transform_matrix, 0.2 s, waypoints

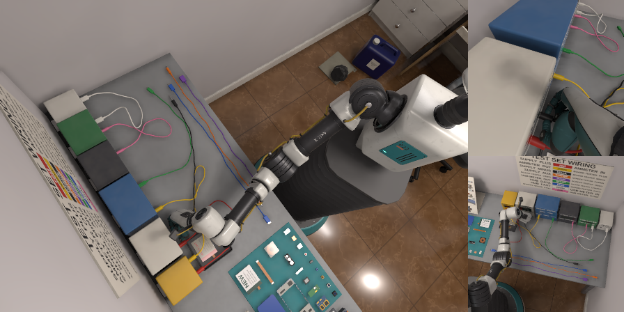R 605 -442 33, 52 16 -84, -36 -85 -38, 3, tips 15 34 105, 18 59 108, 6 45 63, -10 43 55, -22 42 50. Base. Camera 640 -416 1118, -35 0 -94, -51 84 18
matrix: 0.774 -0.363 0.519 0.605 -0.504 -0.849 0.158 -0.442 0.383 -0.384 -0.840 0.033; gripper: 0.003; thumb: 0.015 0.034 0.105; index: 0.018 0.059 0.108; middle: 0.006 0.045 0.063; ring: -0.010 0.043 0.055; little: -0.022 0.042 0.050
base: 0.000 0.000 0.000

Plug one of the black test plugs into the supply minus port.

matrix: 0.775 -0.361 0.518 0.604 -0.503 -0.849 0.160 -0.442 0.383 -0.385 -0.840 0.032; gripper: 0.009; thumb: 0.015 0.030 0.105; index: 0.018 0.063 0.108; ring: -0.010 0.044 0.055; little: -0.021 0.041 0.051
